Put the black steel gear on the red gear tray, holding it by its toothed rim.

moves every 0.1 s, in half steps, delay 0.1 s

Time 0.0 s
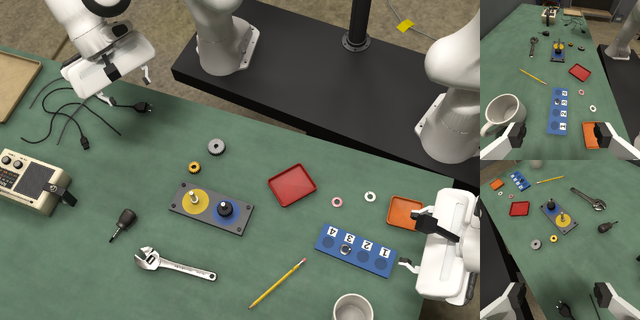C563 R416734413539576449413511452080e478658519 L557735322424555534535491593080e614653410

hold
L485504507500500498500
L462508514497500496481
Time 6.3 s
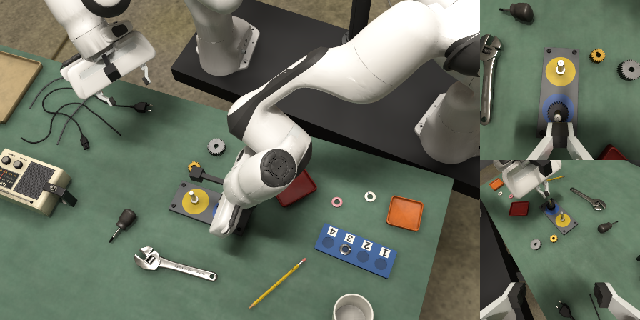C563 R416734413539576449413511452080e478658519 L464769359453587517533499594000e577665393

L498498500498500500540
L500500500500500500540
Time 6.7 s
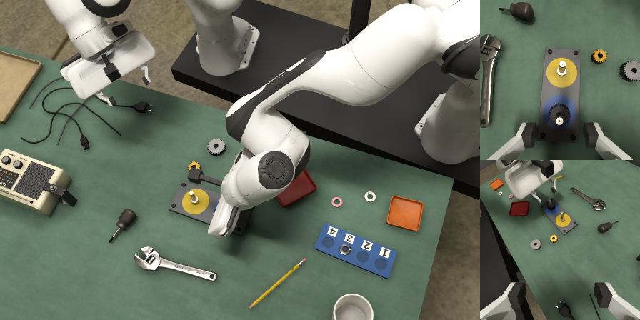C563 R416734413539576448413511452080e478658519 L464768359453587517533499594061e576665392

hold
hold
L496526501
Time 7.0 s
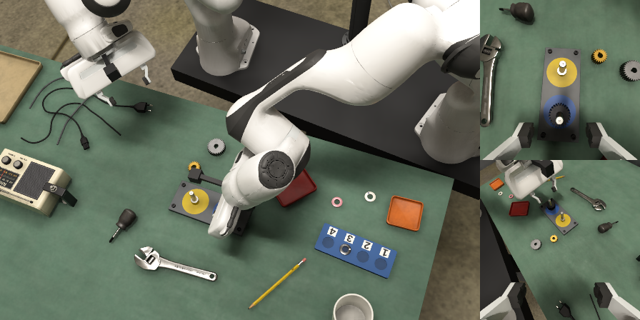C563 R416734413539576448413511452080e478658519 L464768359453587517533500594061e576665392

L492552501500500502500
L492560501
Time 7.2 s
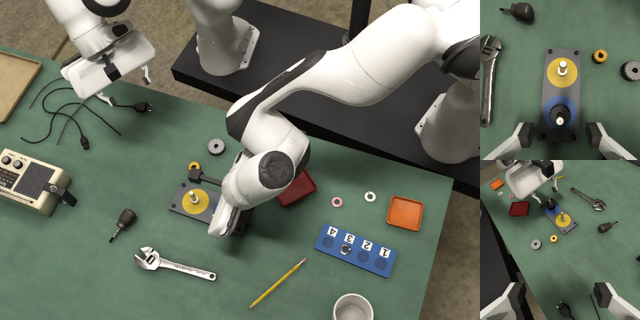C563 R416734413539576448413511452080e478658519 L464770359453587517533500594061e575666391

L496546501
L498532502
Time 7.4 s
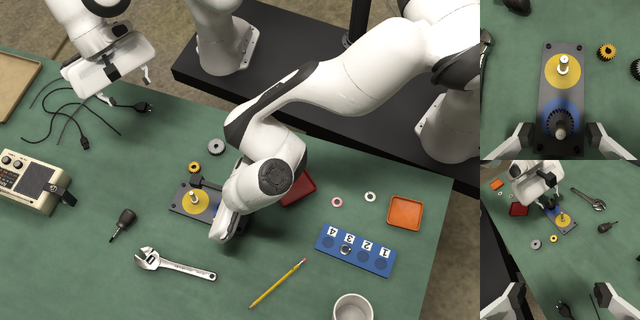C563 R416734413539576449413511452080e478658519 L463777359453586517533500594061e572669389

L500522500
hold
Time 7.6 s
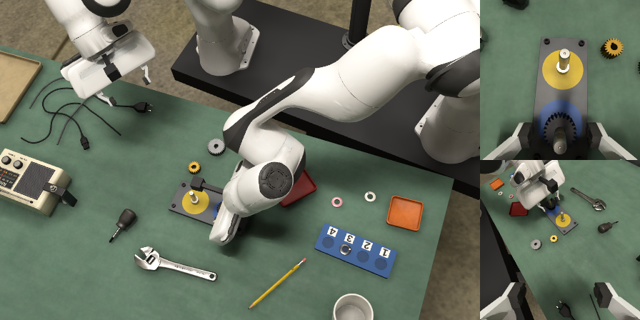C563 R416734413539576448413511452080e478658519 L463781359452586517533500594061e571671387

hold
hold
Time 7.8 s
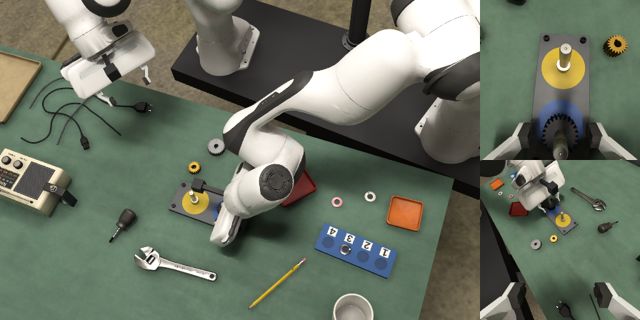C563 R416734413539576448413511452080e478658519 L463782359452586517533500594061e570671387

L500500500500500500460
L500500500500500500460
L500500500500500500460
hold
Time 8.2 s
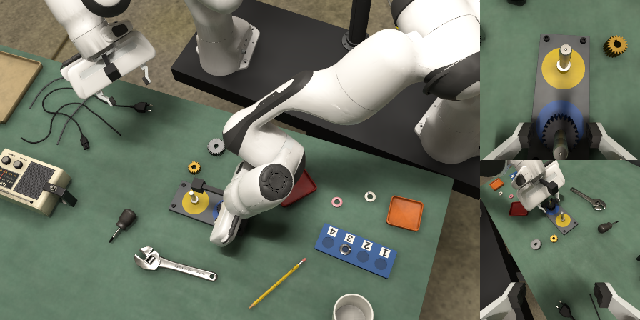C563 R416734413539576448413511452080e478658519 L463782359452586517533500594061e570671387

hold
L500500500500500500460
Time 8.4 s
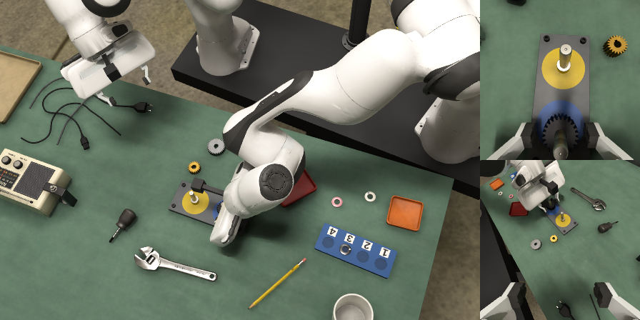C563 R416734413539576448413511452080e478658519 L463782359452586517533500594044e570671387

L500500500500500500490
L500500500500500500490
L500500500500500500490
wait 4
L500496500
L500490500
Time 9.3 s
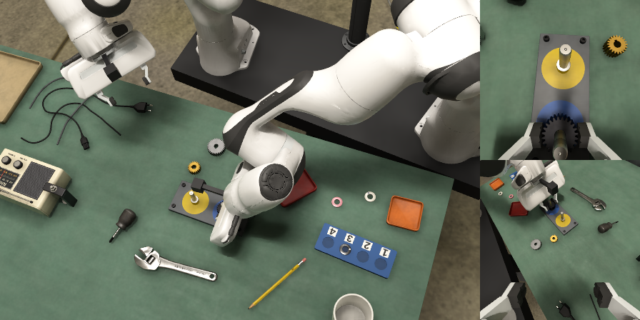C563 R416734413539576448413511452080e478658519 L463782359452586517533500594039e570671387

L500482500
L500476500
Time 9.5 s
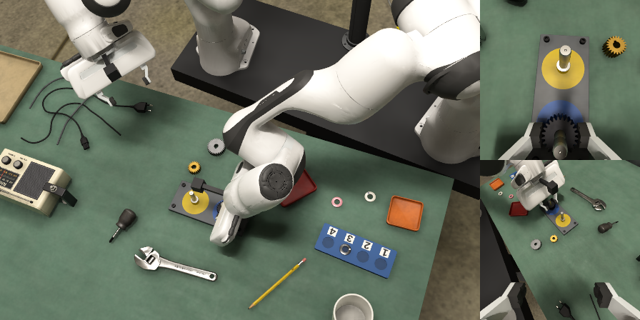C563 R416734413539576448413511452080e478658519 L463781359452586517533500594039e571671387

L500474500
L500472500
